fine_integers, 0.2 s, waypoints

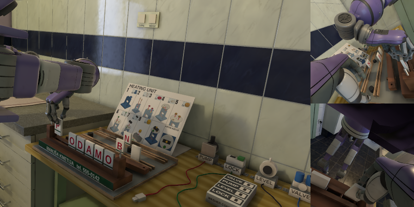R 423 154 138, -1 -2 -100, -100 9 1, 3, tips 15 35 124, 23 52 125, 6 54 125, -10 43 56. L 513 286 190, 15 -26 -95, -48 82 -30, 36, tips 15 -21 124, 24 -72 126, 7 -73 125, -10 -40 66. Base. Camera -95 -699 446, 79 58 -21, 61 -79 11
42317,15379,13821,21061,-23056,133,338,1456,3472,12391,2315,5236,12549,583,5384,12501,-1042,4258,5579,51342,28612,19041,-7891,29241,-4565,3597,1508,-2143,12450,2368,-7199,12573,674,-7281,12549,-993,-4043,6605,0,0,0

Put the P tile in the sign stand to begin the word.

42219,15574,13121,21462,-22699,182,0,1608,4873,11902,2195,4392,12264,546,4752,12197,-1040,4261,5572,51365,28557,19051,-7888,29240,-4570,3629,1517,-2172,12459,2367,-7201,12571,671,-7286,12545,-991,-4018,6583,12,8,1
